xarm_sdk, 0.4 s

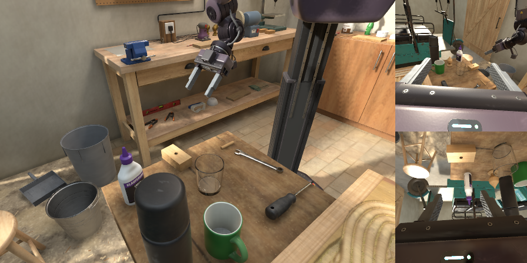R 309 -425 223, 57 -42 -71, 56 83 -3, 71. L 413 77 382, 24 -96 -10, -97 -25 2, 110. Camera 945 -322 486, -82 -14 -55, -16 99 -2
right.set_servo_cartesian([308.6, -424.8, 223.0, -177.4, 45.0, 147.8])
right.set_gripper_position(549)
left.set_servo_cartesian([412.9, 77.1, 382.4, 167.8, -84.2, -63.6])
left.set_gripper_position(850)

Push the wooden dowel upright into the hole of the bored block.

right.set_servo_cartesian([304.2, -412.3, 207.7, -177.9, 43.8, 146.1])
left.set_servo_cartesian([412.6, 75.8, 382.6, 168.2, -84.2, -63.9])
